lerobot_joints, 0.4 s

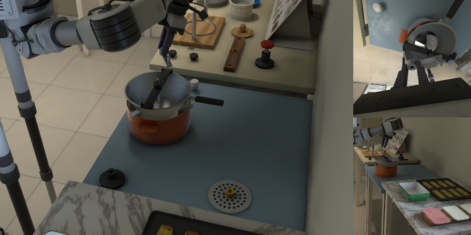R joints 51 111 -84 115 126 -97 53, 599 61 245, -30 -5 -95, 19 -98 -1, 23. Torso joints 635. Base. Camera 529 -1112 905, 7 78 -62, 100 -9 0
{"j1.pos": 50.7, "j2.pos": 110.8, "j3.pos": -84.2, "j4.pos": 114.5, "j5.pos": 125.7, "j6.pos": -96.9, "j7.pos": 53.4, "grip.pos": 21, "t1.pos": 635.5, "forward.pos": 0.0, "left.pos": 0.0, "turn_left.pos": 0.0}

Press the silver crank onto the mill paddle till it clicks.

{"j1.pos": 68.5, "j2.pos": 109.1, "j3.pos": -83.4, "j4.pos": 120.6, "j5.pos": 127.2, "j6.pos": -91.1, "j7.pos": 71.7, "grip.pos": 0, "t1.pos": 636.3, "forward.pos": 0.2, "left.pos": 0.1, "turn_left.pos": 0.0}
